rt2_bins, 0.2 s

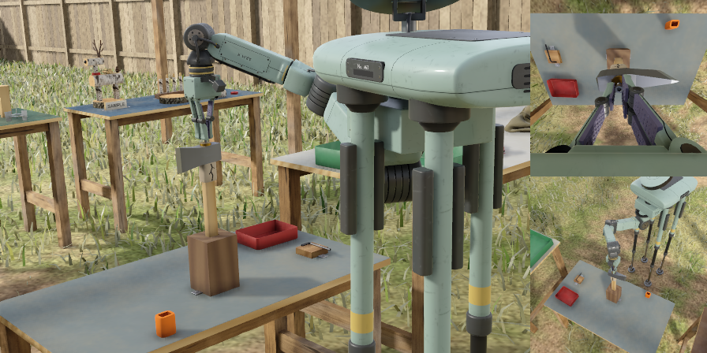R 770 221 431, 0 0 -100, -31 95 0, 10. Base. Camera -1097 818 784, 90 -37 -24, -39 -92 -4

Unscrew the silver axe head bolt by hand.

0 127 130 128 128 128 128 255 128 128 128
